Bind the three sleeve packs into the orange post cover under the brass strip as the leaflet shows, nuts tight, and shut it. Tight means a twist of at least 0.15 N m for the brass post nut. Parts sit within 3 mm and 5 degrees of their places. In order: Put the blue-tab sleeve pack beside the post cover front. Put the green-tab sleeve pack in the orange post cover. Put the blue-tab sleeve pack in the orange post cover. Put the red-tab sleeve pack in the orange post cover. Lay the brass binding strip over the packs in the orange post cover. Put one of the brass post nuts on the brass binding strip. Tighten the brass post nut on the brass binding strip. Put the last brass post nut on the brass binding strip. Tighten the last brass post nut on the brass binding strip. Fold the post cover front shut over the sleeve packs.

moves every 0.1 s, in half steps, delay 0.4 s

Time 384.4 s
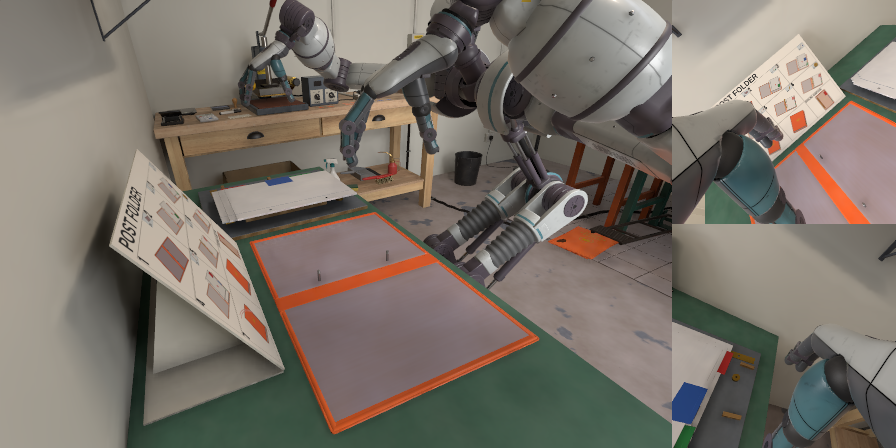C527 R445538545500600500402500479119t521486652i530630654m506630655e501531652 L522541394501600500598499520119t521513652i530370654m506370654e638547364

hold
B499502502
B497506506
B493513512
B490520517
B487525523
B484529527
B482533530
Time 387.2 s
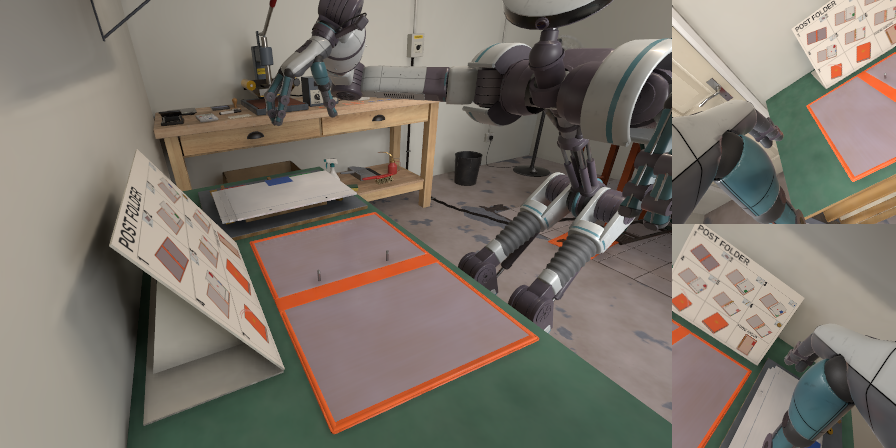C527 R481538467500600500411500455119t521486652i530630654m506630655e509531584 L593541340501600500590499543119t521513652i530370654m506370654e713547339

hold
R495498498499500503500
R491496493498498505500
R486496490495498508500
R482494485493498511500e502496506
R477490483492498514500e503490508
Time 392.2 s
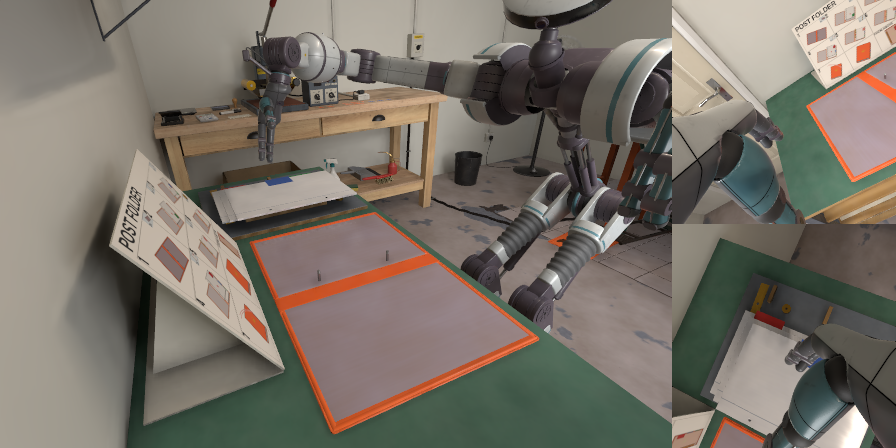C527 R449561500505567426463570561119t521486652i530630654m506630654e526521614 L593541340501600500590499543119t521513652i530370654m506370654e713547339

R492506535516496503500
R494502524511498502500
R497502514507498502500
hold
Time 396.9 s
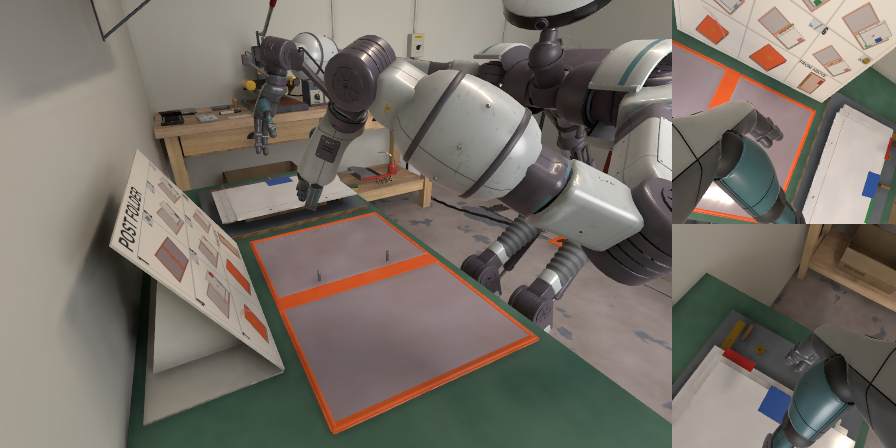C527 R444565516506583445454552573119t521486652i530630654m506630654e526521615 L487557429495543590533416542119t521514652i530370654m506370654e596557358

L476512562483482478500e448434549
L480512554483482483500e455438546
L482508545482482485500e463440544
L483508536480482486500e467444544
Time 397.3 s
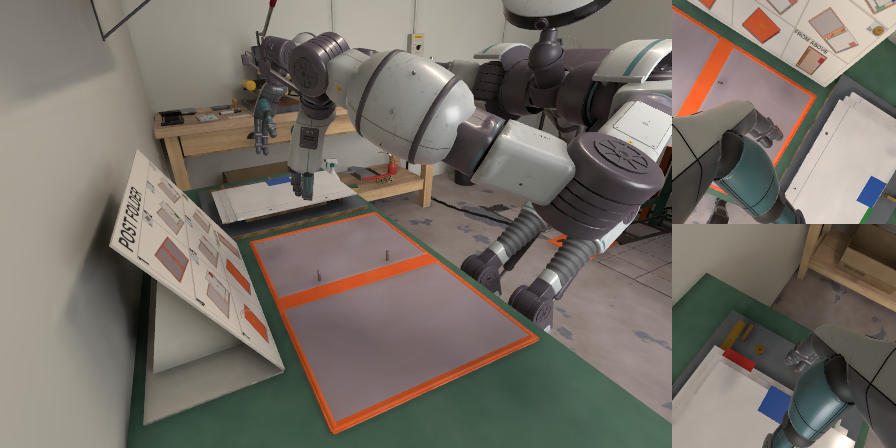C527 R444565516506583445454552572119t521486652i530630654m506630654e526521615 L479560447494551586510415552119t521514652i530370654m506370654e582543368

L486508531481482488500e471448543
L487506524484482491500e477452536
L488504519485484493500e479458535
L490502514485486495500e482464532
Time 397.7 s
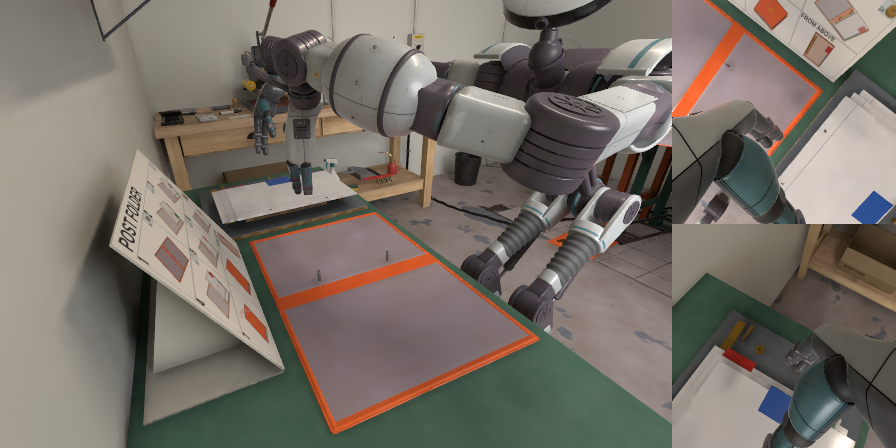C527 R444565516506583445454552572119t521486652i530630654m506630654e526521615 L475563457491562578492422562119t521514652i530370654m506370654e574531377

L492502514488488496500e485466529
L495502508490490495500e491470522
L494500507490492497500e492478520
L495500504493492498500e493486515
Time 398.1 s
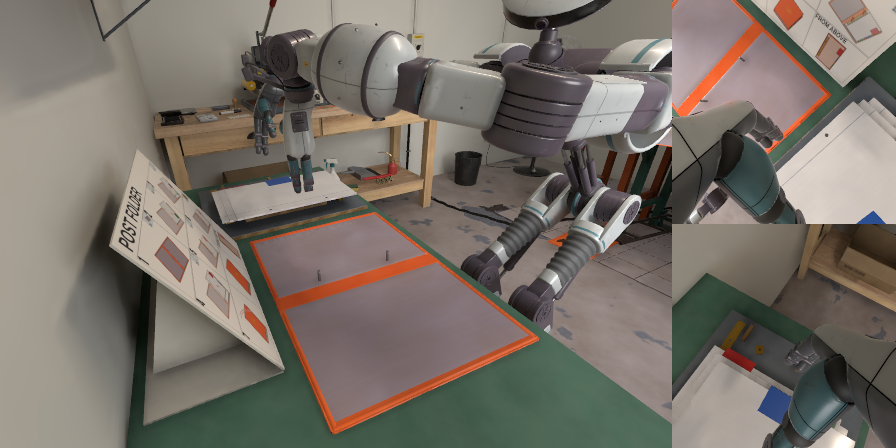C527 R445565516506583445454552572119t521486652i530630654m506630654e526521615 L472565462486572568479431569119t521514652i530370654m506370654e569522385

L496500501496496500500
L498500501497498499500
hold
L500500500
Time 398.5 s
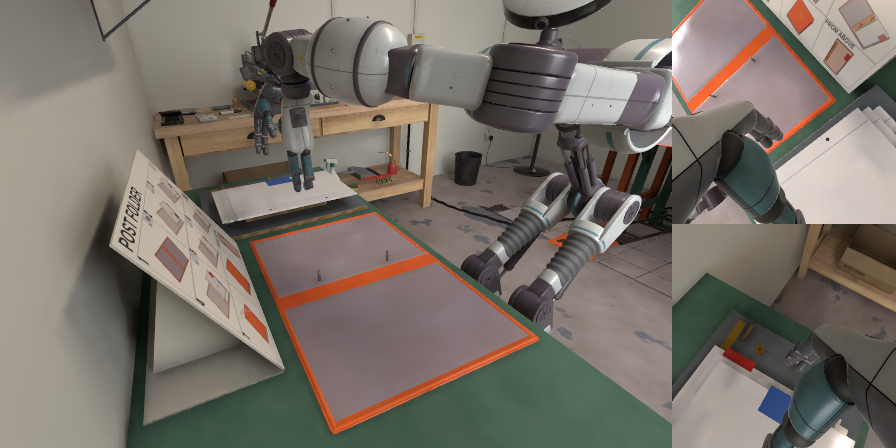C527 R445565516506583445454552572119t521486652i530630654m506630654e526521615 L471565463483577562472436572119t521514652i530370654m506370654e567518389

hold
hold
R500520500t500502501i500498501m500498500 L500522500t500498501i500502501m500502500
R500542500t500505501i500494501m500494500 L500542500t500495501i500506501m500506500
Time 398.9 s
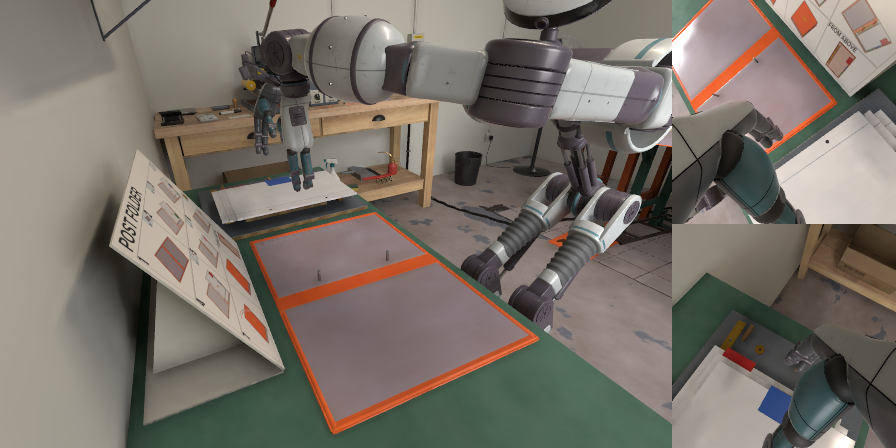C527 R444565516506583444454552572119t521486652i530630654m506630654e526521615 L471566463483578560471438573119t521514652i530370654m506370654e567517390

R500552500t500508501i500492501m500491500 L500552500t500492501i500508501m500509500
R497544499t500510501i500491500m500489500 L498542501t500490501i500509500m500511500e500514496
R500524500t500511500i500491500m500489500 L500524500t500489500i500509500m500511500
Rt500511500i500490500m500489500 Lt500489500i500510500m500511500
Rt500511500i500490500m500489500 Lt500489500i500510500m500510500
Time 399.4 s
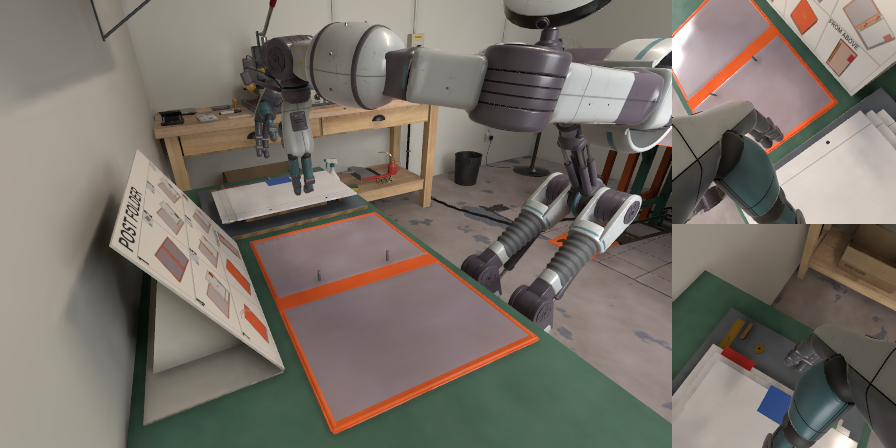C527 R445570516506583445454552572115t522490653i530625655m506626654e527523616 L471571463483578560471438573115t522510653i530375655m506374654e567521389

Rt500510500i500489500m500489500 L500500500t500490500i500511500m500511500
Rt500511500i500489500m500489500 Lt500489500i500511500m500511500
Rt500502500i500499500m500499500 Lt500498500i500501500m500501500
R499502498t500514499i500492499m500496499 Lt500486499i500508499m500504499
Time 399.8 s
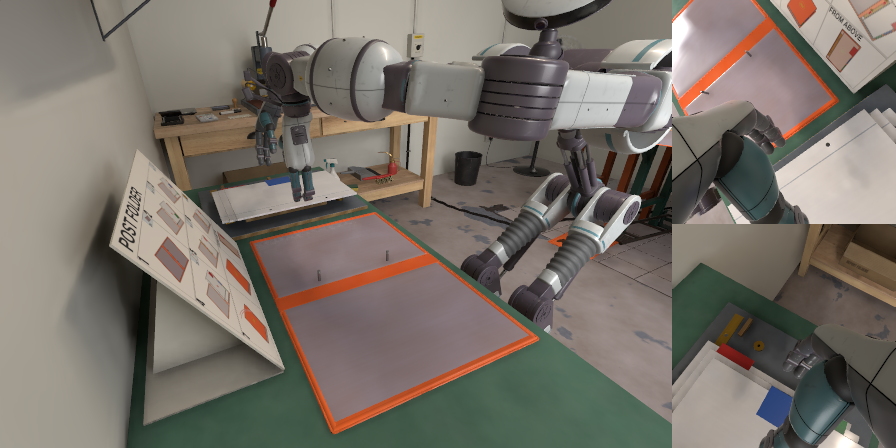C527 R445575516506583444454552572088t522504653i530612655m506612654e527524616 L471576463483578560471438572088t522496653i530388655m506388654e567522389

Rt499500500i500498500m500498500 L498500501t499500500i500502500m500503500
Rt500502500i500496500m500495500 Lt500498500i500504500m500505500
R498500501t500507500i500494500 Lt500493499i500506500
Rt501520497i500487498m500494499 Lt501480497i500513498m500505499
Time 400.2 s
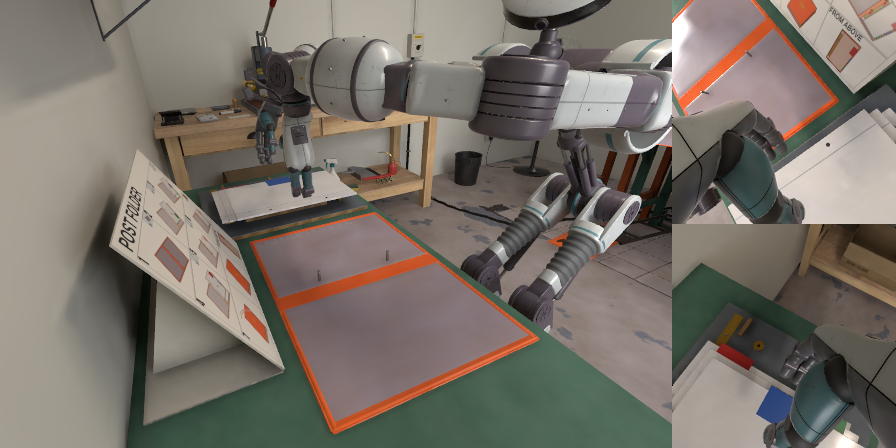C527 R444575516506583444454552572070t522513653i530603655m506603654e527524616 L470576463483578560471438573069t522487653i530397655m506397654e567522389

Rt500501500i500499500m500499500 Lt500499500i500501500m500501500
R504506494t500495500i500501500m500498500 L498508507t500505501i500499501m500502501
R509518484t500495501i500500501m500496501 L494522519t499505502i500500501m500504501
R512528474t500503500i500496500 L490534531t500497500i500505500
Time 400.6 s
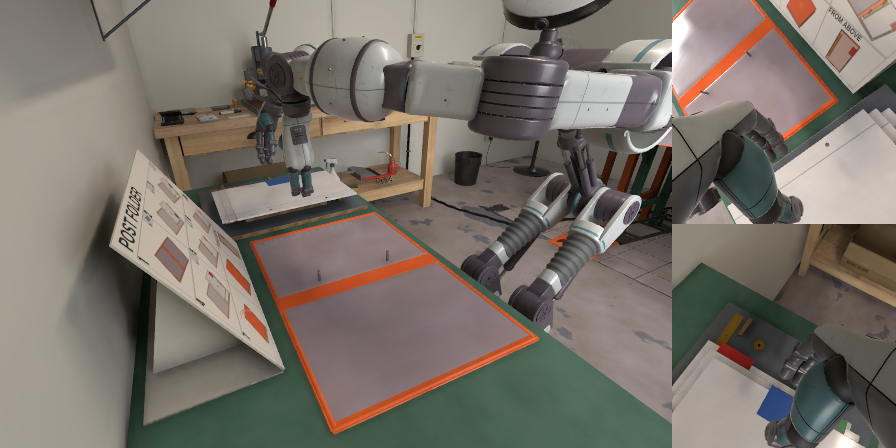C527 R444575516506583444454552572055t521521653i530595654m506598654e526524616 L470576463483578560471438573055t522478653i530405654m506402654e567522389

R514530469i500496500m500495500 L487540535t500495500i500505500m500506500
R513528472t499500500i501500500m500499500 L487538533i500502500m500501500
R513524476t500508499i500495499m500497499 L490530529t501488498i500507499m500504499
R511518483t500499500i500499500m500499500 L495520521t500499500i500501500m500502500
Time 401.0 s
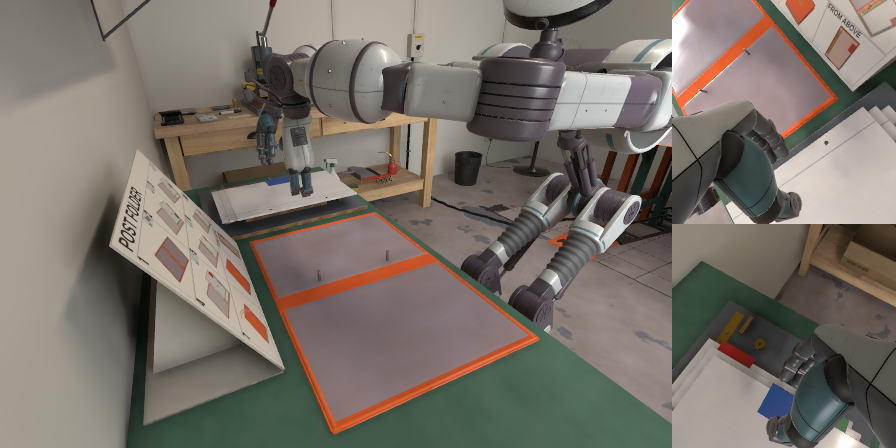C527 R446577514506583445454552572050t522523653i530592654m506594654e526525615 L470579466483578560471438573050t521477653i530408655m506406655e565524392

R505508492t500501500 L497510510t500494499i500505499m500504499
Rt501511498i500493499m500495499 Lt499505501i500497500m500501500
Rt500500501i500500501m500499500 L499500498
Rt500503500i500498500m500498500
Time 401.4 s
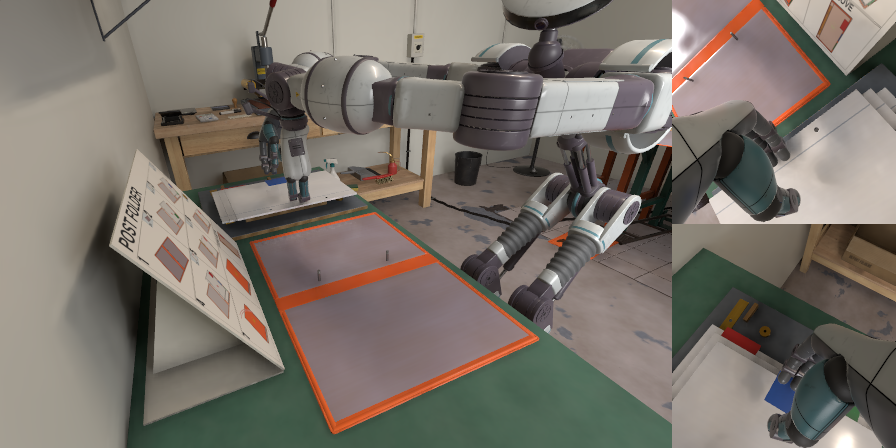C527 R448583508506583445454552572040t521529653i530588654m506590654e524527613 L467586472483578560471438573035t522468652i530414654m506410654e562528396

Rt499494501i500504501m500501501
hold
R500498500 L502498499
hold
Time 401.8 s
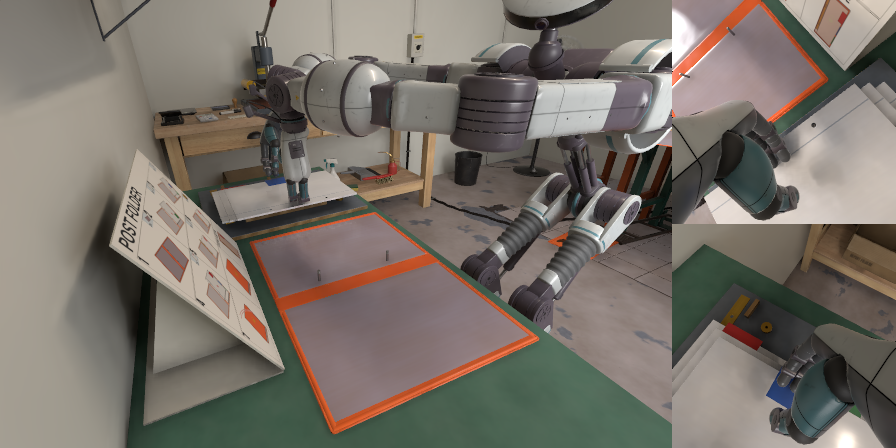C527 R449583508506583445454552572034t522532653i530586654m506588654e524527613 L467587473483578560471438573039t521471653i530412654m506412654e562528397

hold
hold
R500502500
R500506500 L500506500
R500510500 L500510500
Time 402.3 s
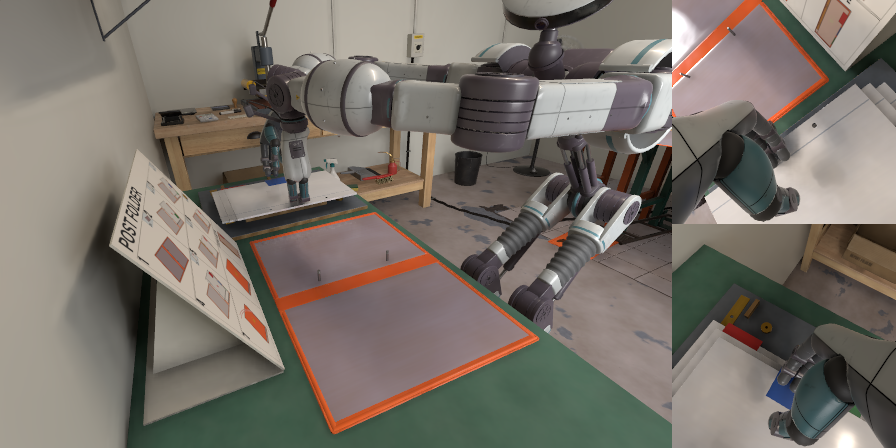C527 R449583508506583444454552572040t521528653i530588655m506588655e524527613 L467586473483578560471438573040t521472653i530412654m506412654e562528396

R500512500 L500512500
R500512500 L500512500
R500498500 L500500500
Lm500497501
hold
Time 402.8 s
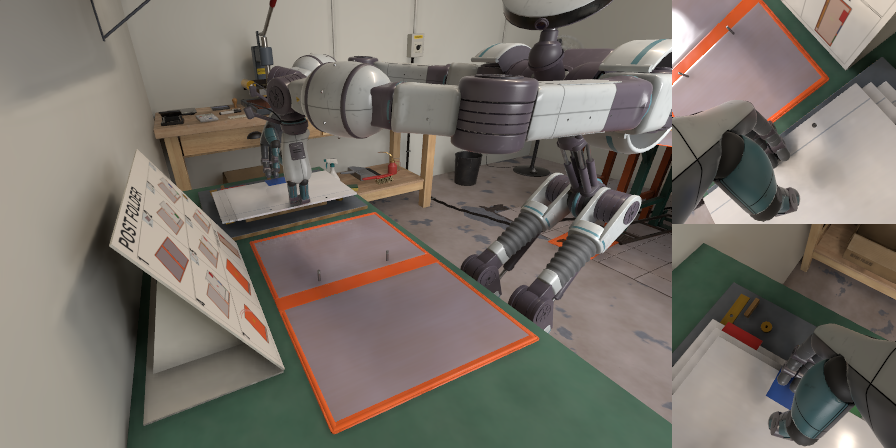C527 R449585508506583445454552572040t521528653i530588655m506588655e524527613 L467588473483578560471438573039t521472653i530412654m506413654e562529396

hold
hold
hold
hold
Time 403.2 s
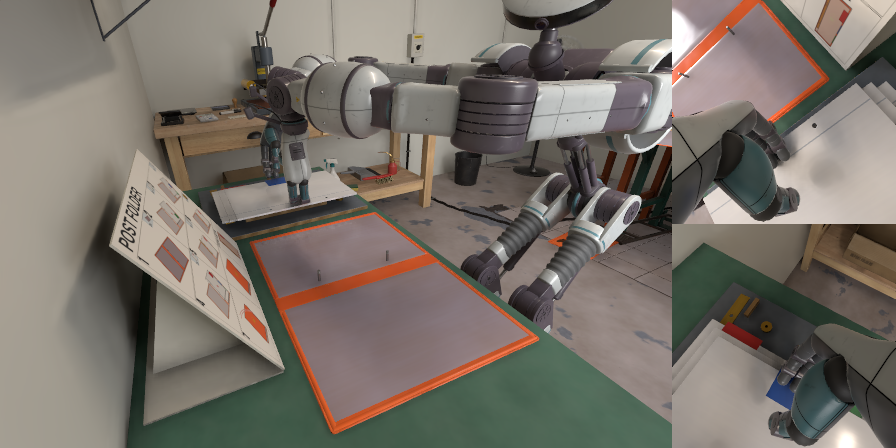C527 R449585508506583444454552572040t521528653i530588655m506588655e524527613 L467588473483578560471438573040t521472653i530412654m506412654e562529396

R500506500
R500510500 Lm499498501
R500512500
R498512501
R498512501
R500512500 Lm500498500
R500498500 L500500500
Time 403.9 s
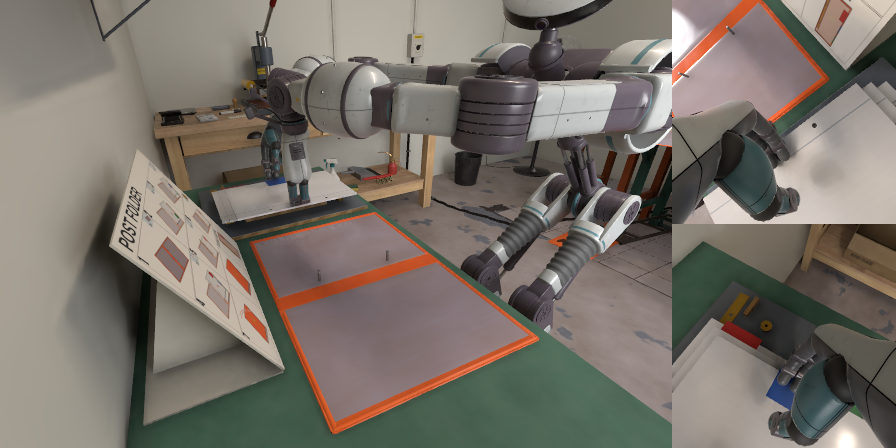C527 R449586508506583445455552572040t521528653i530588655m506588655e524528613 L467588473483578560471438573040t521472653i530412654m506412655e562529396

Rm499503501
hold
Rm500501500
hold
